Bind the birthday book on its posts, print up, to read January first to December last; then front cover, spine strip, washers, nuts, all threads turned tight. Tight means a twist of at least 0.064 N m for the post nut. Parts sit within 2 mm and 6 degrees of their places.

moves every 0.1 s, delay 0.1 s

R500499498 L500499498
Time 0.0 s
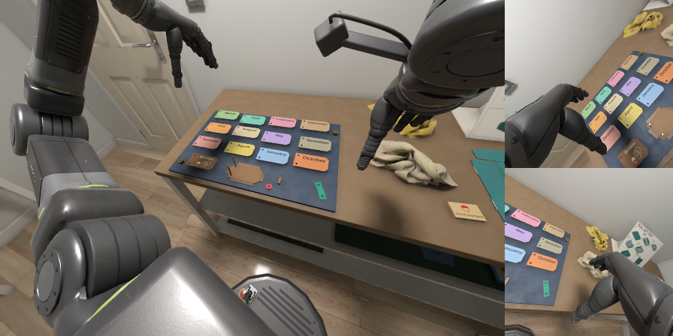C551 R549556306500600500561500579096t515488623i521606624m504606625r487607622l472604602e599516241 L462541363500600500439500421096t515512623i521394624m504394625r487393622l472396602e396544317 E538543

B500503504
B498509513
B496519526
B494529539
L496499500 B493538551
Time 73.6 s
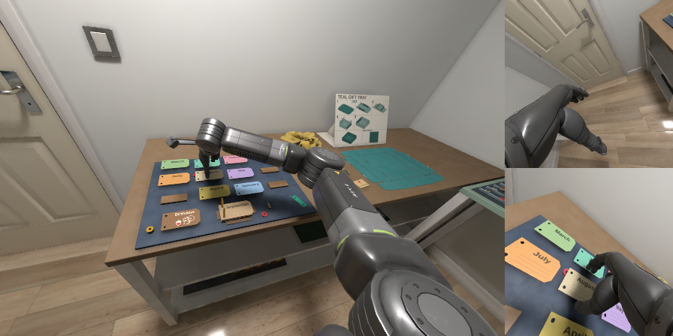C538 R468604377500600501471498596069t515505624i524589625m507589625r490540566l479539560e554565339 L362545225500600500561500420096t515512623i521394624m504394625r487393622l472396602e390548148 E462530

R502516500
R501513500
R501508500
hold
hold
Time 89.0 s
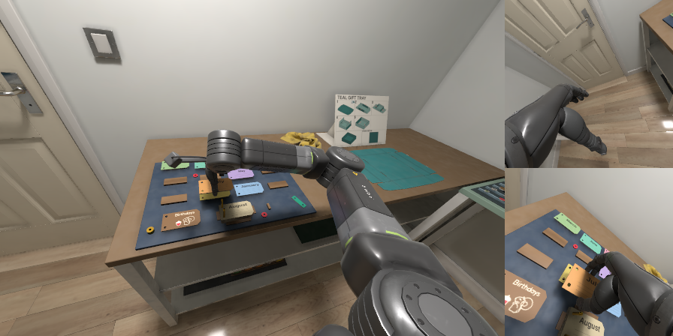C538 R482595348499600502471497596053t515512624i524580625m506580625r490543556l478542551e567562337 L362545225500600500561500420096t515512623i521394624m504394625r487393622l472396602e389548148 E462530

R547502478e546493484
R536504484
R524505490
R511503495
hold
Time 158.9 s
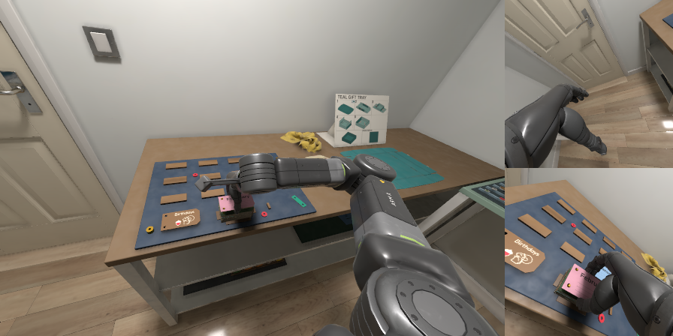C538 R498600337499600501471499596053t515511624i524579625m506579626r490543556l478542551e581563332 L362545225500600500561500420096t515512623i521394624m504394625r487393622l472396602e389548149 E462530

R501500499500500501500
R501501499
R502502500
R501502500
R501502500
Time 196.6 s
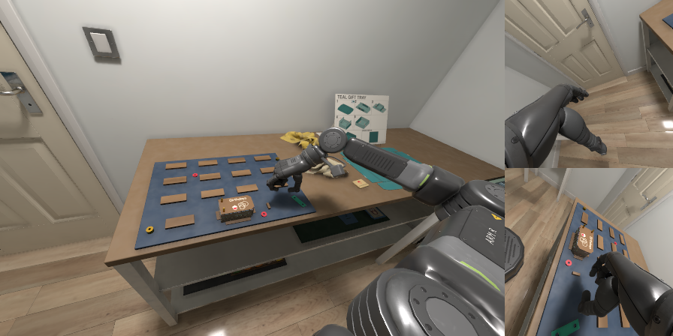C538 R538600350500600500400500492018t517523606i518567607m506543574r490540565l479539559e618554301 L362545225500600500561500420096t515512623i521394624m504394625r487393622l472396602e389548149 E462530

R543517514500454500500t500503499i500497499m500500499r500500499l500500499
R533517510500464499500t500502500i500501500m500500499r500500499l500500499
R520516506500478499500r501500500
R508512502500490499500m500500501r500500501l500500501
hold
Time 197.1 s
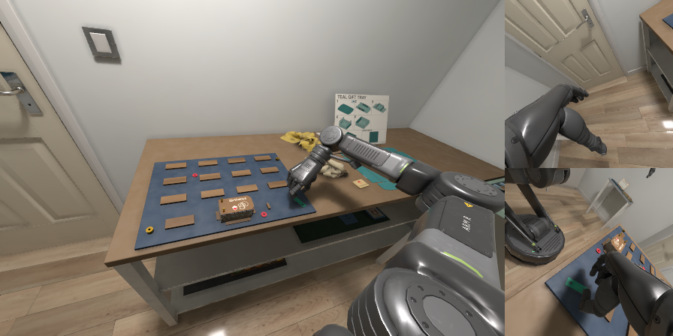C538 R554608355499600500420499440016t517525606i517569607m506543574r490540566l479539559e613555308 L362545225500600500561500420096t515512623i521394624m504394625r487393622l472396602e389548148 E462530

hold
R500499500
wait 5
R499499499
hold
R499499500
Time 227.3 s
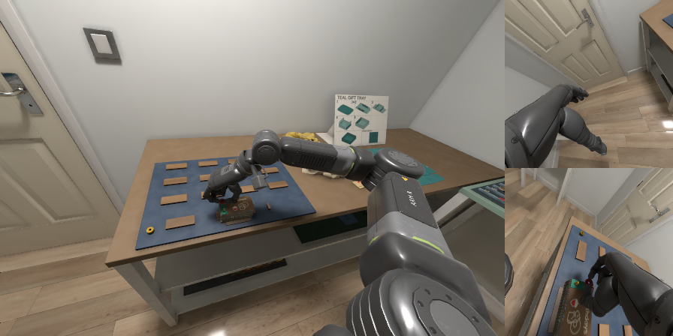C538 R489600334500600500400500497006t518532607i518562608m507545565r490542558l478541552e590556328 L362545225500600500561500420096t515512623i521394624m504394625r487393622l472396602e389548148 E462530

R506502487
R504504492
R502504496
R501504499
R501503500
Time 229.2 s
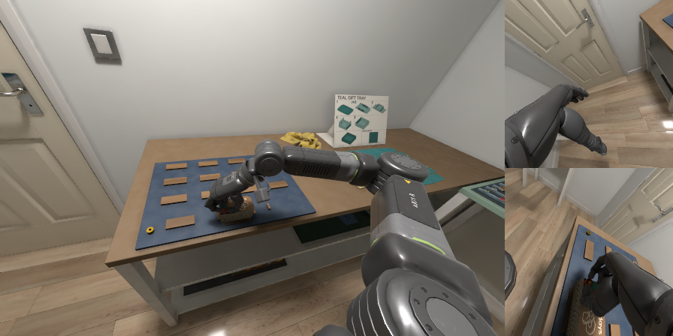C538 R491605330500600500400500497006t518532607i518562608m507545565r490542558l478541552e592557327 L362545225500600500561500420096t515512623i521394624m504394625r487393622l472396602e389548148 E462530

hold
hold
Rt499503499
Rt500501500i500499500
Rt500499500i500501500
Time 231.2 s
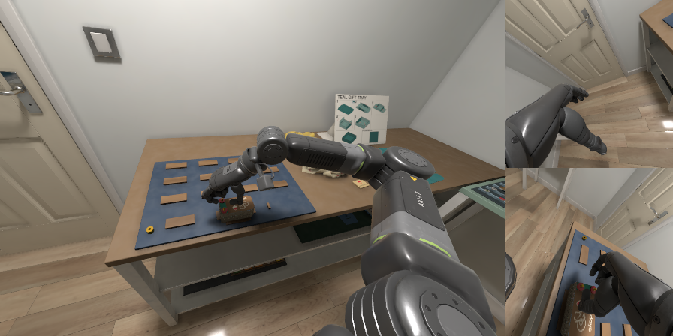C538 R491594329500600500400500497017t517525606i517569608m506544574r490540566l478539559e592553327 L362545225500600500561500420096t515512623i521394624m504394625r487393622l472396602e389548149 E462530

hold
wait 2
Rt500499501i499501502m500500501
Rt501494508i499508510m499500511
Rt502482517i501522517m498510532
Rt499470516i503531513m499539547
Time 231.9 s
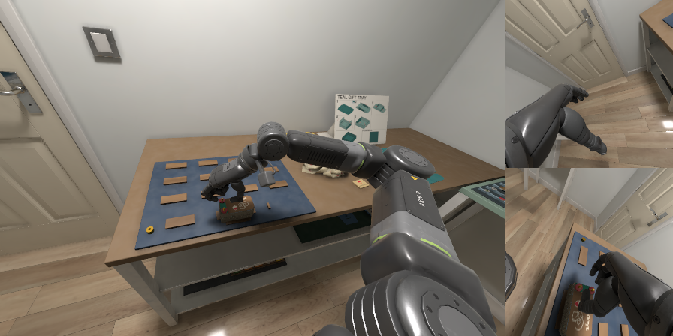C538 R491593329500600500400500497019t517523609i516572612m506544577r490540566l478539559e592553327 L362545225500600500561500420096t515512623i521394624m504394625r487393622l472396602e389548148 E462530

Rt498470508i505523506m501559538
Rt498482501i506511501m502545519
Rt498492498i505505499m501526502
Rm500511499
Rt499498499i501503499
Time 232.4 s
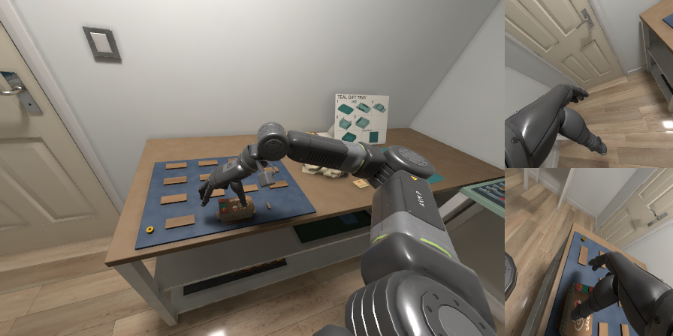C538 R491593329500600500400500497096t516489624i523603625m506601625r490540566l478539559e592553327 L362545225500600500561500420096t515512623i521394624m504394625r487393622l472396602e389548148 E462530

R500499500t499506501i500499500m500497500
R494499499500495500500t500512501i500494500m500488500
R487499497500488500500t500516501i500489500m500487500
R474500493500475500500t500513500m500488500
R463500490500465500500t500512500i500491499m500488500
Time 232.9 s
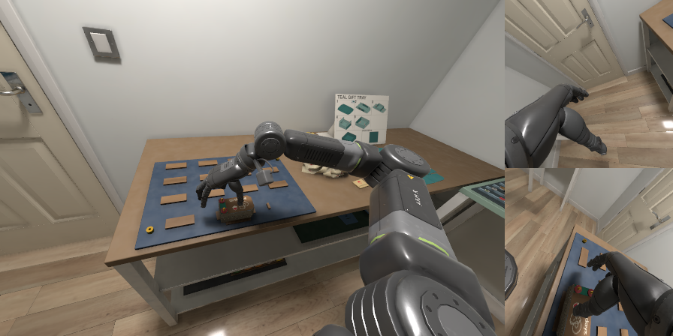C538 R488593329500600500401500487076t515502624i524594626m506593625r490540566l478539559e586553331 L362545225500600500561500420096t515512623i521394624m504394625r487393622l472396602e389548149 E462530

R456500487500457500500t500514500i500489500m500488500
R455500487500455500500t500515500i500488500m500488500e430503521
R454503487500453501500t500512500i500488500m500488500e423504516
R452505487500452501500t500509500i500488500m500488500e415506509
R450510486500452501500t500508500i500488500m500489500e410508501
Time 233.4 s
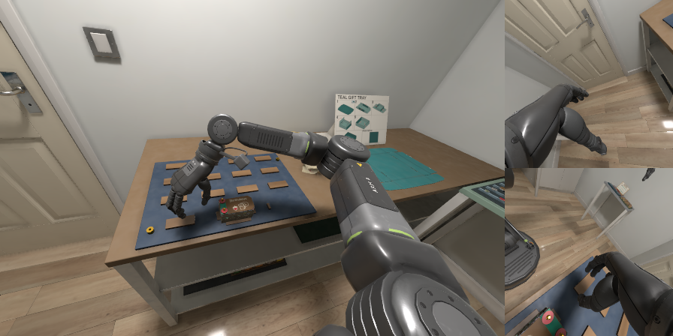C538 R467594323500600500434500425040t515521624i524577625m506574625r490540566l478539559e552555340 L362545225500600500561500420096t515512623i521394624m504394625r487393622l472396602e389548148 E462530

R448511485500453501500t500502500i500493500m500495500e407506490
R450514485500455501500t500503500i500495500m500497500e408505481
R454513487501458501500t500501500i500499500e414503472
R469514491501470501500t500506499i500497499m500496499r500500498l501500498e439503475
R483513495501482501500t500500499i500499500m501500500r500499500l501500500
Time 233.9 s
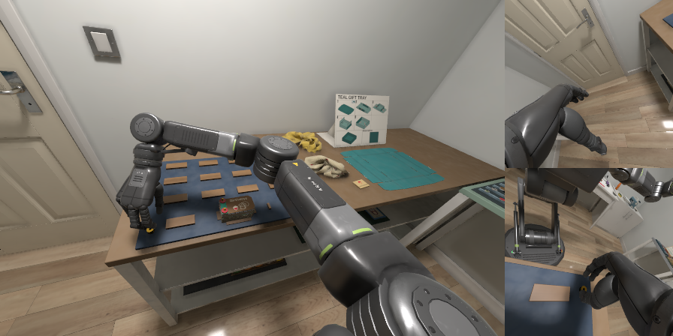C538 R445600317500600499496499400026t515526624i524567625m506566625r490540566l478539559e518557334 L362545225500600500561500420096t515512623i521394624m504394625r487393622l472396602e390548148 E462530

R496509499501492500500t500504499i500497499m500498499r500500499
R500504500t500499501i500500501m500501501r500500501l500500501
Rt500501500i499500500m500499500
Rt500505499i500498499m500498499r500500498l500500498
Rt500499500i501500500m500501500r500500501l500500501
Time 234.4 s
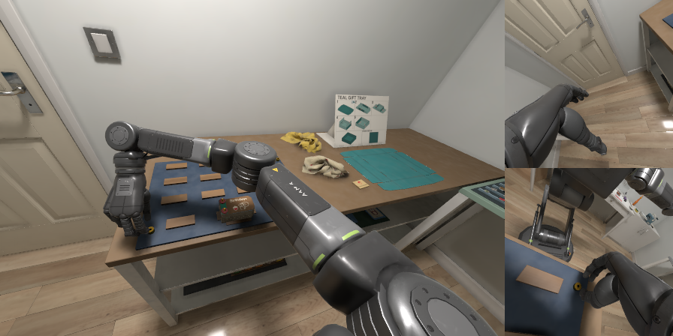C538 R440604316500600500513500401021t515529624i523566625m506565625r490540566l479539559e508559329 L363545225500600500561500420096t515512623i521394624m504394625r487393622l472396602e390548148 E462530

Rr500500501l500500501
Ri500502501
hold
hold
R503503501
R504508502
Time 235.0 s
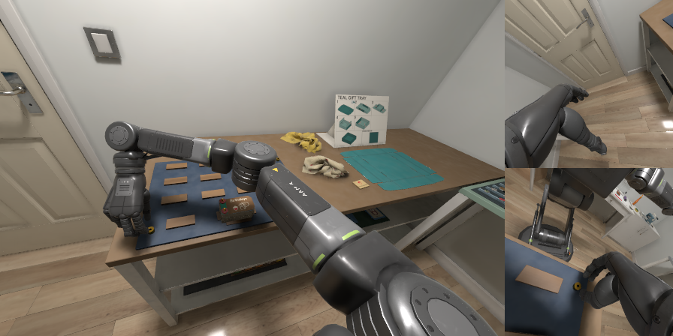C538 R440604316500600500513500401023t515528624i524566626m506566625r490540566l479539560e508559329 L362545225500600500561500420096t515512623i521394624m504394625r487393622l472396602e390548148 E462530

R505514502
R504516502
R503514501
R502509500
R501504500
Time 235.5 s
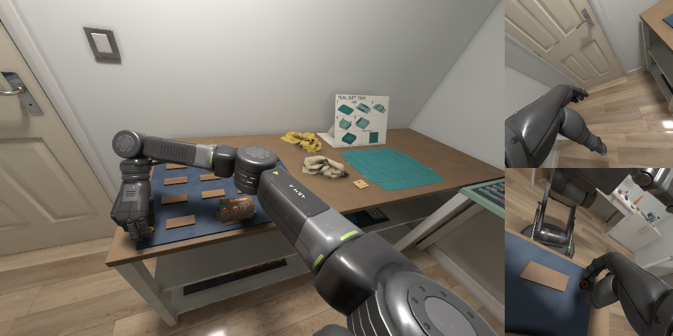C538 R442610317500600500513500401023t515528624i524566626m506566625r490540566l479539560e510562330 L362545225500600500561500420096t515512623i521394624m504394625r487393622l472396602e390548148 E462530

hold
hold
hold
Rt500503500i500497500m500497500
Rt500505500i500495500m500495500
Ri500494500
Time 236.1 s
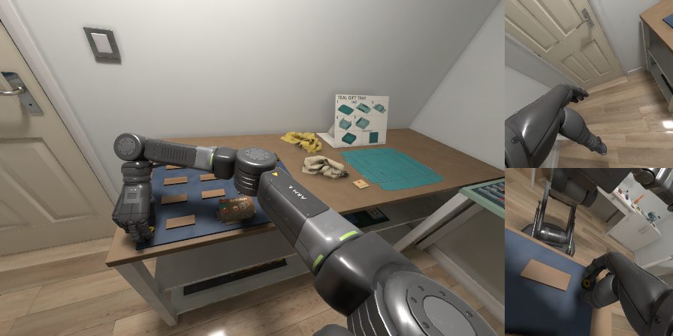C538 R442612317500600500513500401018t515530624i524564626m506563625r490540566l479539560e510563330 L362545225500600500561500420096t515512623i521394624m504394625r487393622l472396602e390548148 E462530

Rt500504500i500494500m500495500
Rt500503500i500494500m500495500
Rt500499500i500498500m500499500
Rt500505499i499498499m500499499r500500499l500500499
Rt501510497i499497498m500498498r500500497l500500497
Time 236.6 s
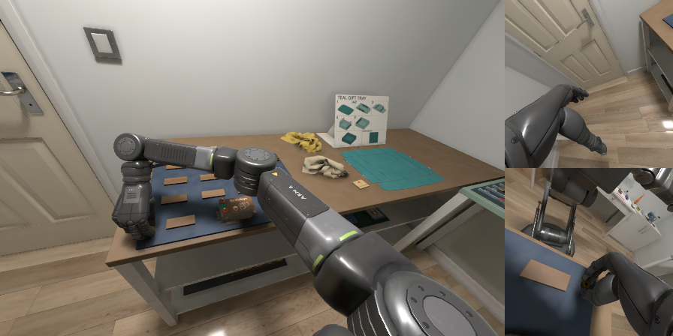C538 R442612317500600500513500401013t515531625i524559626m506559626r490540566l479539560e510563330 L362545225500600500561500420096t515512623i521394624m504394625r487393622l472396602e390548149 E462530

R502498499t501512496i499496498m500497498l501500497
R502495499t501511497i499494498m500495498r500500497
R501490500t501509497i499493498r500500497l501501498
R501485500l501500498
R502481500r500500497l500500498
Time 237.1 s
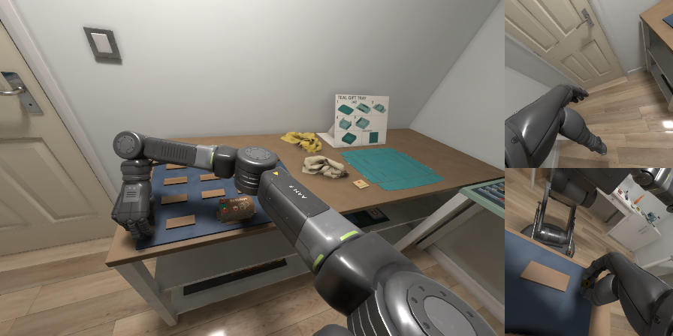C538 R442610317500600500513500401010t515534624i524559625m506559625r490540562l479540556e510562330 L362545225500600500561500420096t515512623i521394624m504394625r487393622l472396602e390548148 E462530

R508475502500495501500t501510497r500500497l500500498
R516471505500489500500e504483503
R530471510500479500500r500501497l500501498e510481506
R543476515500471500500e518475509
R553483518500467500500e526470510
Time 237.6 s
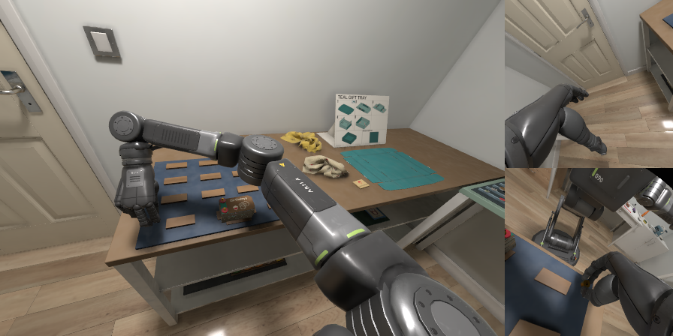C538 R449597319500600501531501405010t515534624i524559625m506559625r490540558l479540553e512556331 L363545225500600500561500420096t515512623i521394624m504394625r487393622l472396602e390548148 E462530

R556489519500467500500r499501499l500501498e530467510
R557494519500468499500e533468508
R556498520500469499500e534466505
R553499519500471499500r500502499e533466502
R549501517500473499500e530467499
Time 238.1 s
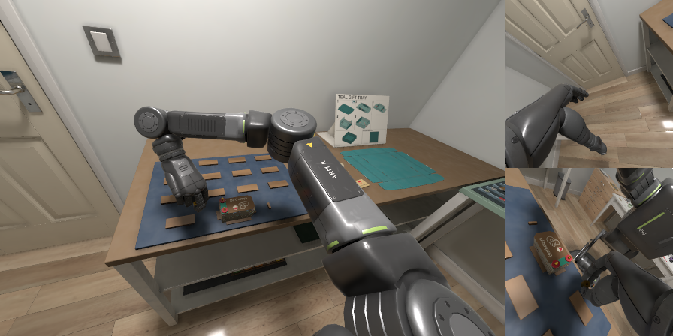C538 R475594329499600501575501434010t515534624i524559625m506559625r490542557l478541551e527541335 L362545225500600500560500420096t515512623i521394624m504394625r487393622l472396602e390548148 E462530

R538503512500478499500e522479499
R525503509500484499500
R513502504
R505501502500497500500
hold
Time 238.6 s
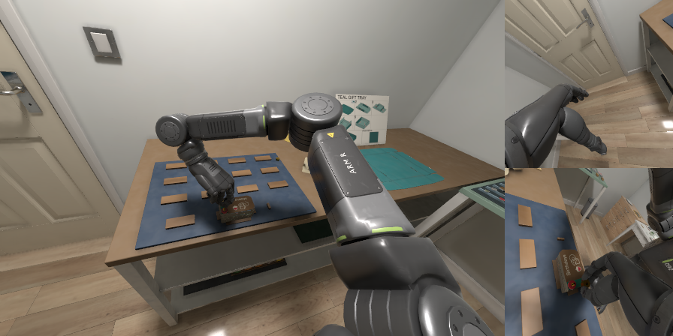C538 R488595333500600500590500456010t515534624i524559625m506559625r490543556l478541551e537532336 L362545225500600500561500420096t515512623i521394624m504394625r487393622l472396602e390548148 E462530

hold
hold
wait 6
R502499505
R503499511
R503501514
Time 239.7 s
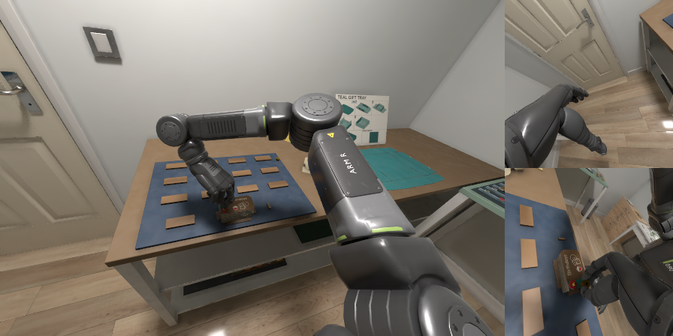C538 R488595334500600501590500457010t515534624i524559625m506559625r490543556l478541551e537533336 L362545225500600500561500420096t515512623i521394624m504394625r487393622l472396602e390548148 E462530

R502502513
R502504508
R502504503
R502504500
R501503500
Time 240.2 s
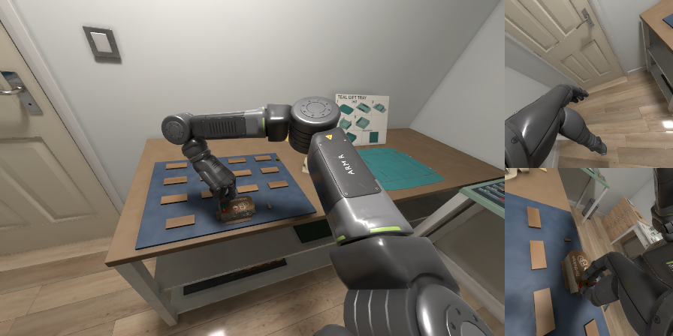C538 R488597339500600500590500457010t515534624i524559625m506559625r490543556l478541551e537534336 L362545225500600500560500420096t515512623i521394624m504394625r487393622l472396602e390548148 E462530

R501502500
hold
hold
R501500500500523500500e506502501
R501500500500547500500
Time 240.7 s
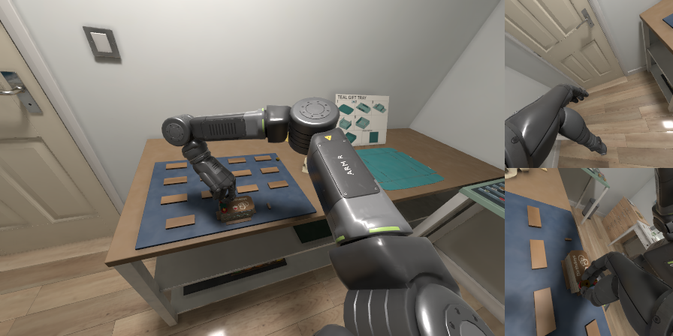C538 R488598339500600501590500456010t515534624i524559625m506559625r490543556l478541551e537535336 L362545225500600500561500420096t515512623i521394624m504394625r487393622l472396602e390548148 E462530

R502500501500562500500e525506504
R502500501499563501500e534503503
R502500501500564501500
R502499500500564501500t503510497e549502499
R502500500500564500500
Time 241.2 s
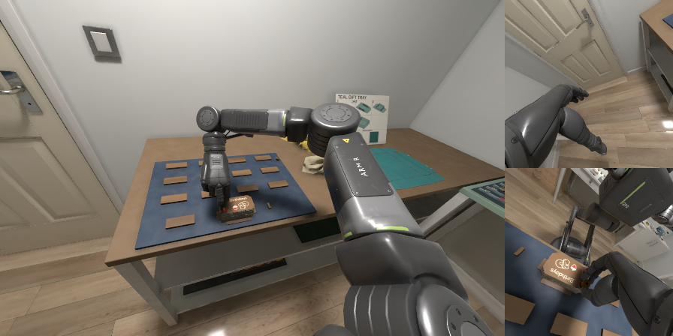C538 R488598339500600501511501401010t514534624i524559625m506559625r490543556l478541551e550536337 L362545225500600500560500420096t515512623i521394624m504394625r487393622l472396602e390548148 E462530

R502500500500564501500
R502500500500564501500
R502500500500564501500
R502500500500558501500
R502500499501553501500e536496483
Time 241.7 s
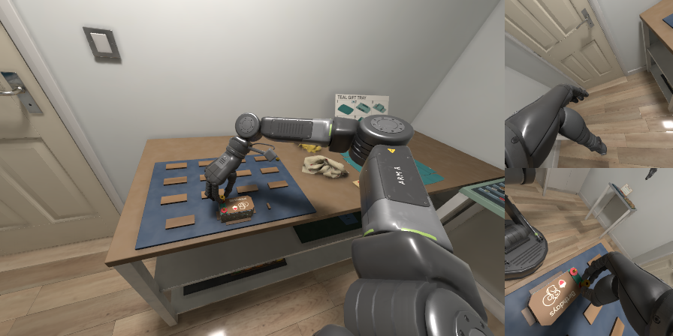C538 R488598339501600500419500441010t515534624i524559625m506559625r490543556l478541551e575538333 L362545225500600500561500420096t515512623i521394624m504394625r487393622l472396602e389548148 E462530

R502500499501549500500
R501500499501543500500e519487487
R501500499500539501500
R502500499500537500500e509499495
R501500499500539500500e503511501
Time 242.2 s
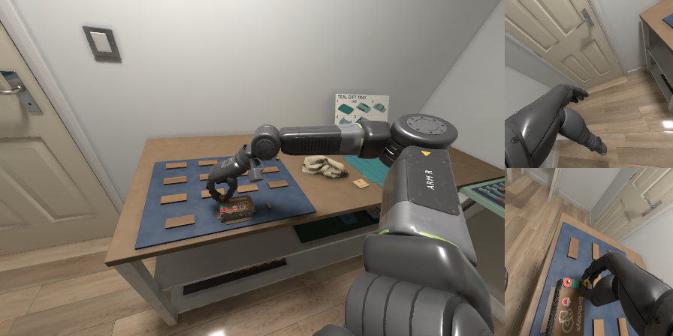C538 R488598339500600500401500511010t515534624i524559625m506559625r490543556l478541551e588534327 L362545225500600500561500420096t515512623i521394624m504394625r487393622l472396602e389548149 E462530

R501500499500541500500e498515505
R501500499500543500500e490517510
R501500499500547500500
R501500499500552500500
R500500499500556500500
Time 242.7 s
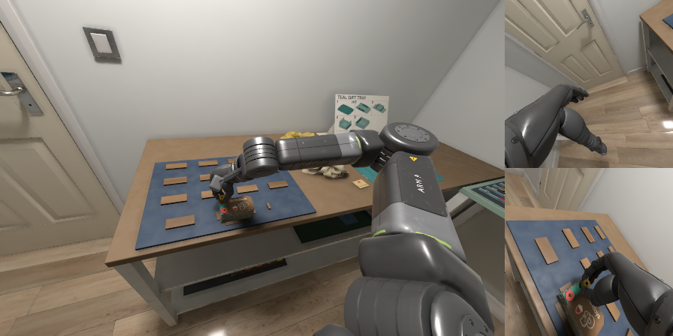C538 R488598339500600500439500579010t515534624i524559626m506559625r490543556l478541551e582539331 L362545225500600500561500420096t515512623i521394624m504394625r487393622l472396602e389548148 E462530

R500500500500561499500
R500500500500564499500e431483514
R500500500500565499500
R500500500500564499500e436482501 Le500501500
R500501499499564499500e442474494
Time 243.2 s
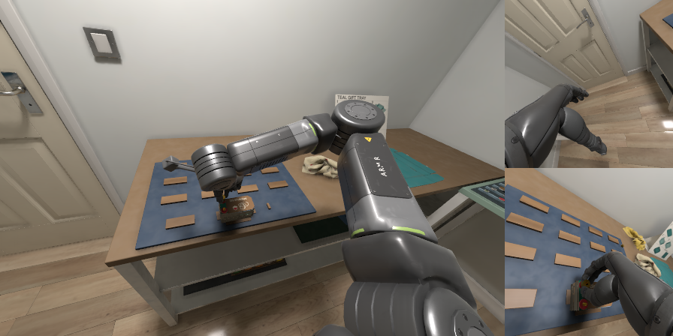C538 R488598339499600500525500597010t515534624i524559625m506559625r490543556l478541551e559533336 L362545225500600500561500420096t515512623i521394624m504394625r487393622l472396602e390548149 E462530

R500500500500565499500e447469488
R500500500500565500500e456476487
R500500500500551500500e471484490
R500500500499528500500
hold
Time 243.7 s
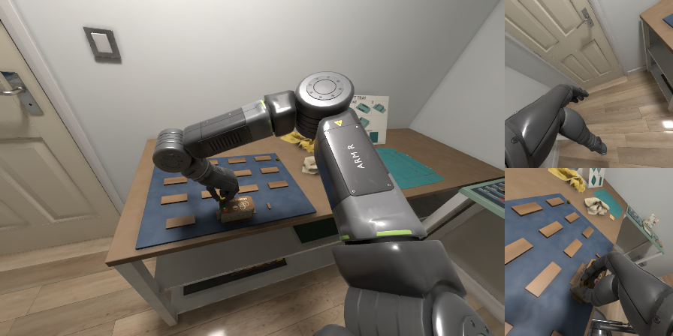C538 R488598339500600501593499536010t515534624i524559625m506559625r490543556l478541551e537523332 L362545225500600500561500420096t515512623i521394624m504394625r487393622l472396602e390548149 E462530

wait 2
Rt502508498i499496499m500497499
Rt501503500i500499500m500499500
Rt500499500i500501500m500501500
Rt500498500m500501500
Rt500498500i500502500m500502500
Rt500497500i500502500m500502500
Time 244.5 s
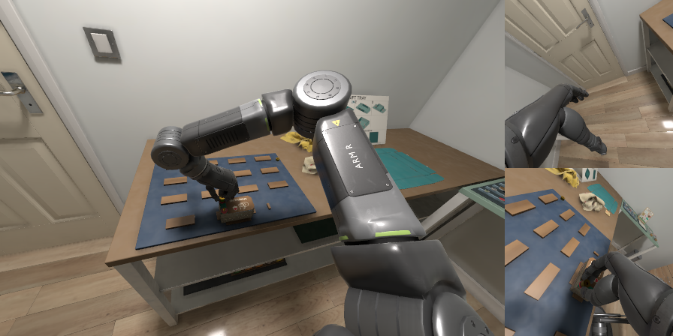C538 R488598339500600500594500533013t515533624i524560626m506561625r490543556l478541551e535523332 L362545225500600500561500420096t515512623i521394624m504394625r487393622l472396602e390548149 E462530

Ri500503500m500502500
Rt500499500i500502500
Ri500503500m500502500r500499502l500499501
R502499500t500499500r500497503l500499503
R502499500500497501500r500498506l501498506
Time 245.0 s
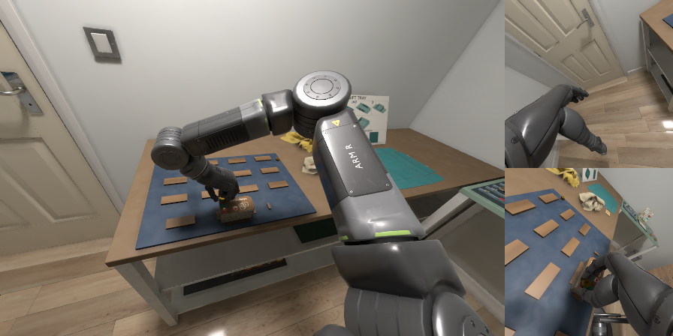C538 R488599339500600500594500533018t515530624i524564626m507564625r490543556l478541551e535523332 L362545225500600500561500420096t515512623i521394624m504394625r487393622l472396602e390548148 E462530

R502499500500477501500r500500505
R502499500500455500500r500500503
R502499499500440500500r500500502l500500502e530491499
R502498499500436500500r500500502l500500502
R502499499500436501500r500500502
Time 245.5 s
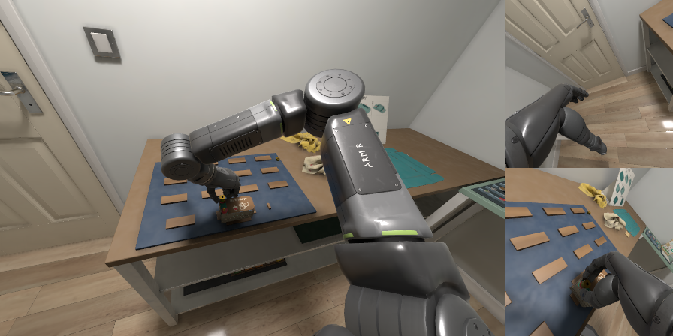C538 R488599339500600500569500573020t515529624i524565626m507565625r490541563l479539557e542521332 L362545225500600500561500420096t515512623i521394624m504394625r487393622l472396602e390548148 E462530

R502499499500436501500r500500502l500500502
R502500500500436500500e568525501
R502499500501436500500r500499501
R502499501501440501500r500499501
R502499501500443501500e555523486
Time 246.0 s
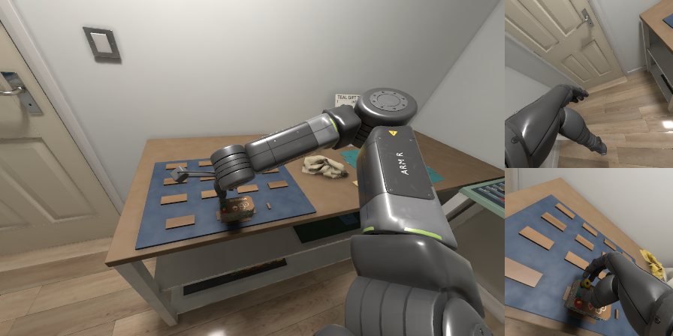C538 R488599338501600500460501592021t515529624i524565626m507565625r490540565l478539559e576531331 L362545225500600500560500420096t515512623i521394624m504394625r487393622l472396602e389548148 E462530

R502499501500449501500
R501498501500454501500
R501499501500458501500
R500499502500459500500e510516499
R500499502500459500500e504522504
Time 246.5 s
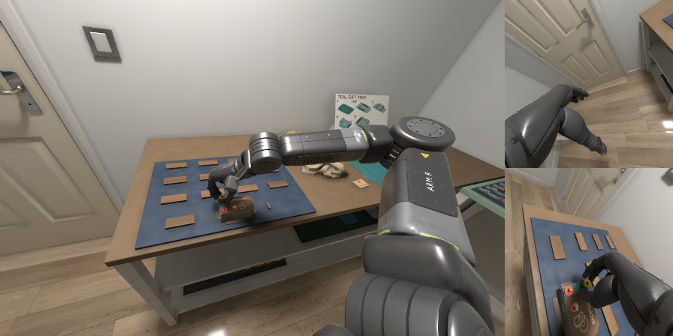C538 R489598338500600500409500542021t515529624i524565626m507565625r490540566l478539559e589536327 L362545225500600500561500420096t515512623i521394624m504394625r487393622l472396602e389548148 E462530

R501499501500459500500e497526507 Le500500499
R501500501500456500500e490528510
R501500500500451500500e480527514
R500499500500446500500
R500498500500440501500
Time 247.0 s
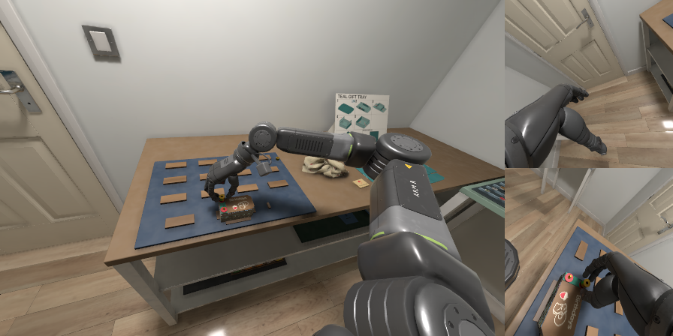C538 R489598339501600500404501473021t515529624i524565626m507565625r490540566l478539559e586548330 L362544225500600500561500420096t515512623i521394624m504394625r487393622l472396602e389548148 E462530

R500499500500437501500
R499499500500436501500e444501517
R499499499500436500500e442496513
R500499499501436500500e442492509
R501499499501436499500
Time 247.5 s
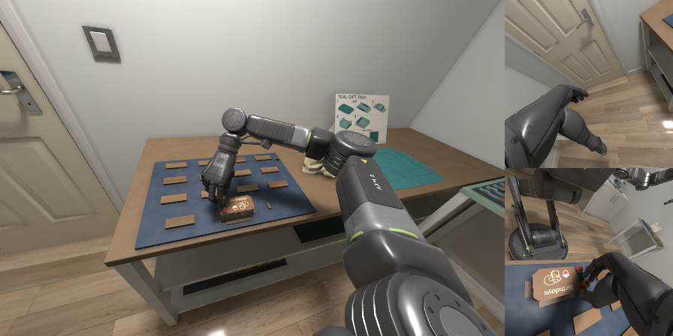C538 R488598339499600500472499404021t515529624i524565626m507565625r490540566l478539559e563551338 L362545225500600500561500420096t515512623i521394624m504394625r487393622l472396602e389548148 E462530

R500499500501435500500e449484501
R500499500501436500500e454468496
R500498500502436500500e462456491
R502498500502441499500e472463490
R502499500501462499500
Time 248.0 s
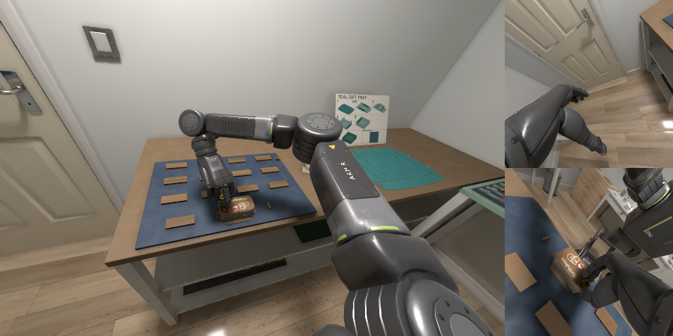C538 R488598338499600500570500429021t515529624i524565626m507565625r490540566l478539559e541540338 L362545225500600500561500420096t515512623i521394624m504394625r487393622l472396602e390548148 E462530

Re494492497
R502500501500497500500
hold
Ri500498500m500499500
Rt500504501i500494500m500495500
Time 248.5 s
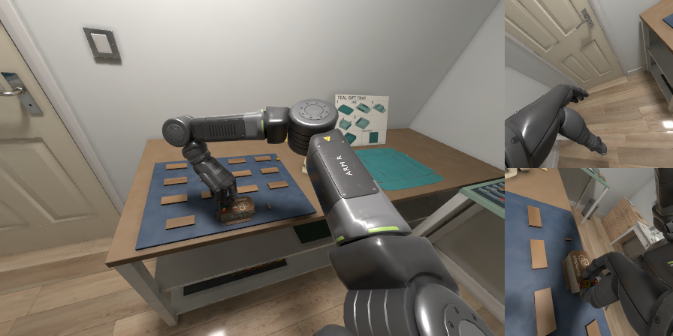C538 R488599339500600500590500457021t515529624i524565626m507565625r490540566l478539559e537535336 L362545225500600500560500420096t515512623i521394624m504394625r487393622l472396602e390548148 E462530

Ri500494500
Rt500504500i500493500m500495500
R501499500t500506500i500493500m500495500
Rt500504499i499497499m500498499
Rt501509497i498497498m499497498r500500498l501500499
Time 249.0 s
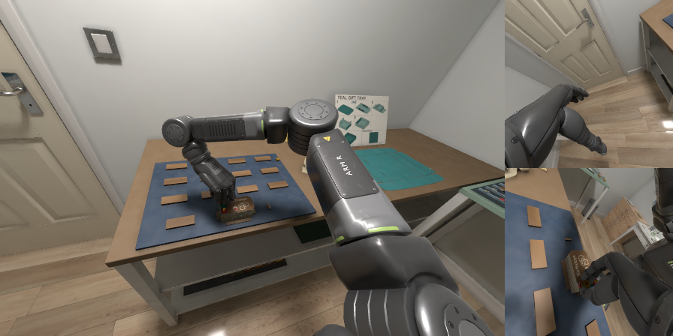C538 R488598339500600500590500456011t515533625i525558627m507560626r490540566l478539559e537535337 L362545225500600500561500420096t515512623i521394624m504394625r487393622l472396602e390548148 E462530

Rt501513496i498495497m499495497r500500497l501500497
Rt501512496
R501499499500515500500t501510497r500500497l501500497
R501499500500538501500r500500497l501500498e511505503
R502499501500556501500l500500498
